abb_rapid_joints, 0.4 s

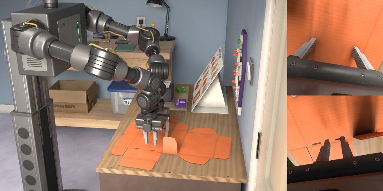R joints 84 21 -116 85 -55 0 65, 541 -155 44, 1 13 -99, 100 -1 0, 28. L joints 77 0 -110 68 -56 0 68, 527 -20 16, 0 -20 -98, -100 1 0, 96. Torso joints 821. Base. Camera 902 -1486 785, -26 90 -36, 96 27 -2
T_ROB_R: MoveAbsJ [84.2,20.7,-115.6,84.6,-54.9,0.3,65.1], vmax, fine, tool0;
T_ROB_R: g_MoveTo 27.7;
T_ROB_L: MoveAbsJ [76.8,-0.2,-110.3,68.1,-55.6,-0.5,68.3], vmax, fine, tool0;
T_ROB_L: g_MoveTo 95.8;
Set_torso [821.2];
Set_base [0.0,0.0,0.0];

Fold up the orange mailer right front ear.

T_ROB_R: MoveAbsJ [86.2,25.8,-120.2,101.6,-61.1,-9.3,74.8], vmax, fine, tool0;
T_ROB_L: MoveAbsJ [75.8,-0.7,-110.9,66.4,-54.8,-0.2,67.3], vmax, fine, tool0;
T_ROB_L: g_MoveTo 96.0;
Set_torso [819.8];
